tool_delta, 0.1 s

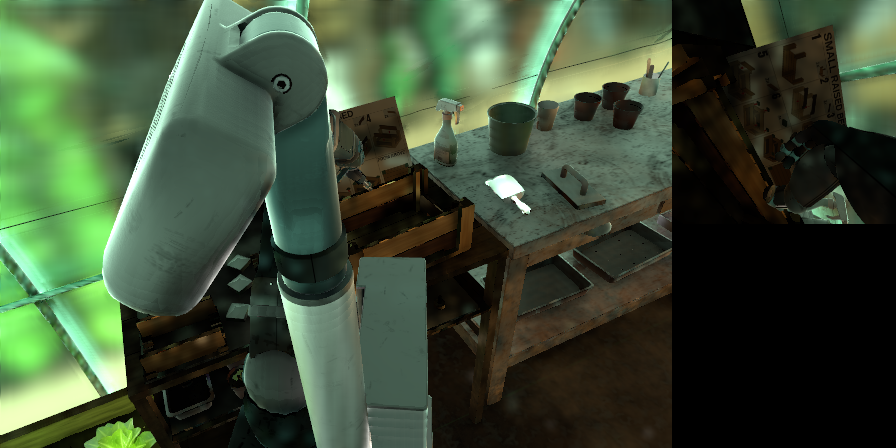R 4 740 1112, 48 86 19, -42 3 91, 35, tips 15 22 124, 24 72 126, 7 72 125. Base. Camera 908, -6 62 78, 100 10 0

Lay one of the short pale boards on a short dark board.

R510502477499511513501t500500500i500500500m500500500 B500500500
